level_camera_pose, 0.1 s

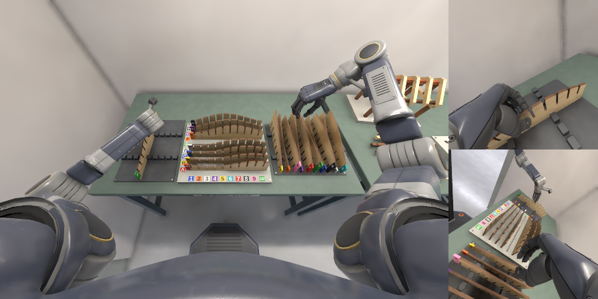R 311 428 440, 0 100 0, -100 0 0, 16, tips 15 32 124, 24 62 125, 6 63 125, -9 40 66, -22 39 59. L -380 561 444, -7 95 32, 99 10 -8, 16, tips 15 -31 124, 21 -62 126, 4 -62 126, -13 -62 122, -28 -65 110. Base. Head 0 57. Camera 664, 0 84 54, 100 0 0
R578607360500600500400500500016t500500500i500500500m500500500r500500500l500500500 L405640361493595532599510492016t500500500i500500500m500500500r500500500l500500500 B500500500 E500500

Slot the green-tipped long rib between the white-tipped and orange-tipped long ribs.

Rt500499499r500500501l500500501 L405640361493595532599510492011t500496500i500505500m500505500r500505500l500505500
